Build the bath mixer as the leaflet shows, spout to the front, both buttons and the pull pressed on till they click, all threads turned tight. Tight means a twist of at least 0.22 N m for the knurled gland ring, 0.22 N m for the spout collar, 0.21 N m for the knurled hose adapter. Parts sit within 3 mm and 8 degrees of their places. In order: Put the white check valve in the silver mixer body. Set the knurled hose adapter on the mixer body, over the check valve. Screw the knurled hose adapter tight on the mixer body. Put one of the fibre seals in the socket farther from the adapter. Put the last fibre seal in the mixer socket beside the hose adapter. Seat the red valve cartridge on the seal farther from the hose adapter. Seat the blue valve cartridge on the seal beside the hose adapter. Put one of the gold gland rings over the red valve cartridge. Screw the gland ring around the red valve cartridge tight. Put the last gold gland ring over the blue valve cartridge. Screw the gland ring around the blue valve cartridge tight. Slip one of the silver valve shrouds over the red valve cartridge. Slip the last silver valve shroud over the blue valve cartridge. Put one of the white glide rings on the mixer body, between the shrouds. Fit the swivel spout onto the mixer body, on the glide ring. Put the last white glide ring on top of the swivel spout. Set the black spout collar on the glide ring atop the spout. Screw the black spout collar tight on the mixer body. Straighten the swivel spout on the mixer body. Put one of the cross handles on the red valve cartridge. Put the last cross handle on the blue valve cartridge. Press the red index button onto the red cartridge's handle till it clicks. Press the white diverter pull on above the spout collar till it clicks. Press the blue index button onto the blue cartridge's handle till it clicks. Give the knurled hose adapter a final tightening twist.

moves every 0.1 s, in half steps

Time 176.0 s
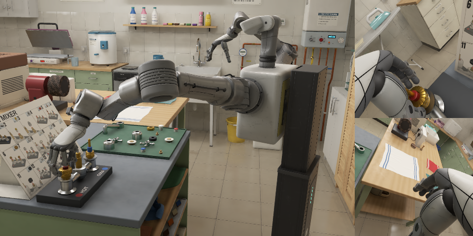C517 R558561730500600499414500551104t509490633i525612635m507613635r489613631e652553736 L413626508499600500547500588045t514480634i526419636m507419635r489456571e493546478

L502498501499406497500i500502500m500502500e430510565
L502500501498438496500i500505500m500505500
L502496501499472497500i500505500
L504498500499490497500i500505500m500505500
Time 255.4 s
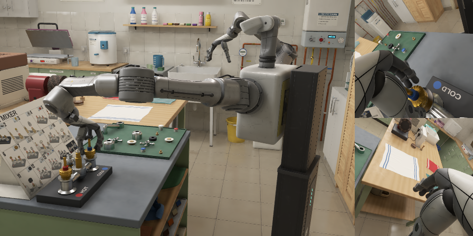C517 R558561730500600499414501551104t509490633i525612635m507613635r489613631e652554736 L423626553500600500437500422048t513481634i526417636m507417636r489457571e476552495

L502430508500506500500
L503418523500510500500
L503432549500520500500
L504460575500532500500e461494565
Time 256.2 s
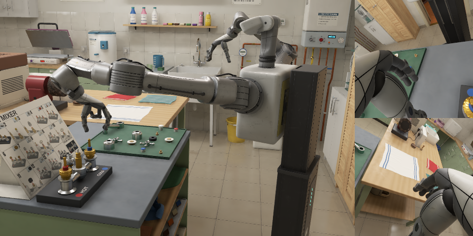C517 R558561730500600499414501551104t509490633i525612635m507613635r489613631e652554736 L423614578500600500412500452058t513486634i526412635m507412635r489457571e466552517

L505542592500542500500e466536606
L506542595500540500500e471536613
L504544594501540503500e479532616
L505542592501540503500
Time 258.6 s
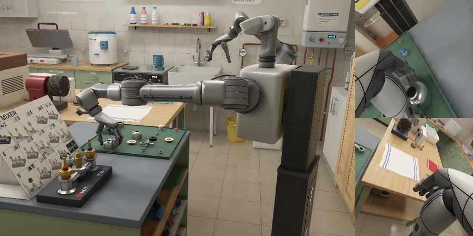C517 R558561730500600499414500551104t509490633i525612635m507613635r489613631e652554736 L425647623500600500402500517058t513486634i526412635m507412635r489457571e463576576

Lt500498500
Lt501495500i500504500m500504500
Lt501494500i500505500m500505500
Lt501495500i500505500m500505500
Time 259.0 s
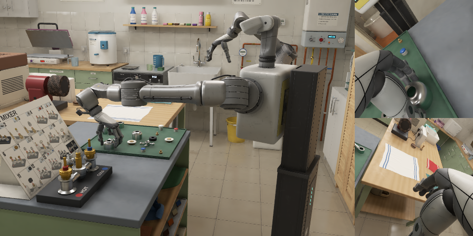C517 R558561730500600499414500551104t509490633i525612635m507613635r489613631e652554736 L425647623500600500402500517051t513482634i526415635m507415635r489457571e463576576

Lt501496500i500505500m500505500
L502498497t501496500i500505500m500505500
Lt500499500i500501500m501500500
Lt501490498i500503499m500503499r500500499
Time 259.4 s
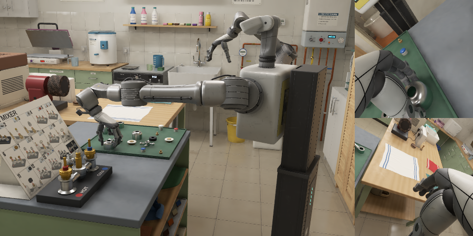C517 R558561730500600499414500551104t509490633i525612635m507613635r489613631e652554736 L425647623500600500402500517046t513481635i526419636m507419635r489457571e463576576

Lt501482496i499507499m500506498r500500497
Lt502478495i499510498m499510497
Lt501480495i499511498r500500497
L502490497t501480495i499513498m500511497r500500497
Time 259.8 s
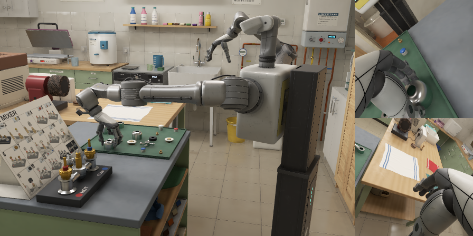C517 R558561730500600499414500551104t509490633i525612635m507613635r489613631e652554736 L425647623500600500402500517043t514478634i526418635m506418635r489457568e463576576

L502476497t501480495r500500497
L504466498t501479495r500500497
L505464496t501479495i498511498r500499497
L504474498t501479495r500499497
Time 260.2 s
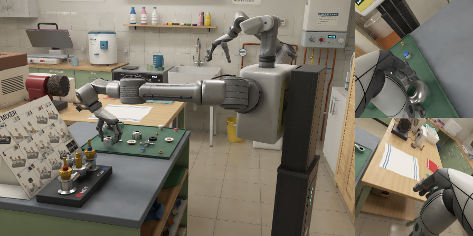C517 R558561730500600499414500551104t509490633i525612635m507613635r489613631e652554736 L425641623500600500402500518043t514478634i526419635m507419635r489456564e462573574

L502488497t501479495r500499497
Lt501479495
Lt501479495r500499498
Lt501479495r499498499
Lt501479495
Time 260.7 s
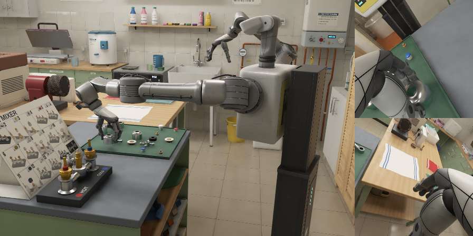C517 R558561730500600499414500551104t509490633i525612635m507613635r489613631e652554736 L425640623500600500402500517043t514478634i526419635m507419635r489454560e462573574

Lt501479495
L503498495t501479495
Lt501479495
Lt501479495
Lt501479495
Lt501479495
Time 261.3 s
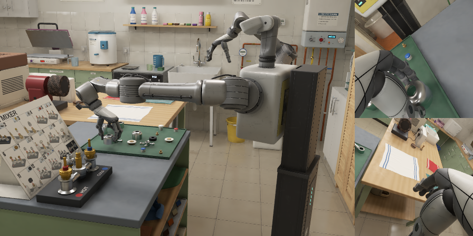C517 R558561730500600499414500551104t509490633i525612635m507613635r489613631e652554736 L425640623500600500402500517043t514478634i526419635m507419635r488453560e462573573

L502492497t501479495
Re500498500 L503464495t501479495e500478507
L501434491500498500500t501479495e498460499
L495412481500490500500t501479495e498454485
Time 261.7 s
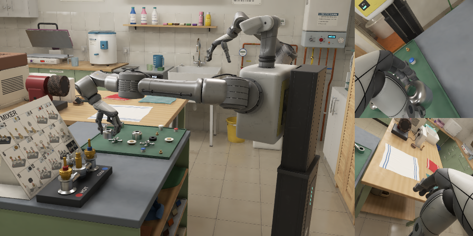C517 R558561730500600499414500551104t509490633i525612635m507613635r489613631e652554736 L425631622500600500401500516043t514478634i526419635m507419635r488453560e461568572

L488404465500482500500t501479495e494454471
L478416440500468500500t501479495e493458446
L470434419501456498500t501479495e492466428
L464458406501446498500t501479495e494476417
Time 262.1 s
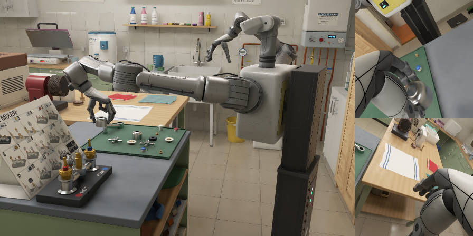C517 R558561730500600499414500551104t509490633i525612635m507613635r489613631e652554736 L420616611499600500400499495043t514478634i526419635m507419635r488453560e460558559

L461476399501442498500t501479495
L463488396500440500500t501479495
L466490393500440500500t501479495
L473490390500438500500t501479495e515488397
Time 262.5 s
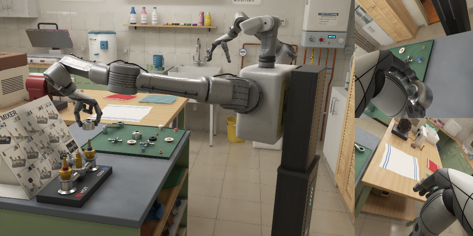C517 R558561730500600499414500551104t509490633i525612635m507613635r489613631e652554736 L411612587500600500415500447043t514478634i526419635m507419635r488453560e460555536

L477488391500438500500t501479495e524484398
L483488389502438501500t501479495e534482394
L488488388502438501500t501479495
L493488388500438500500t501479495
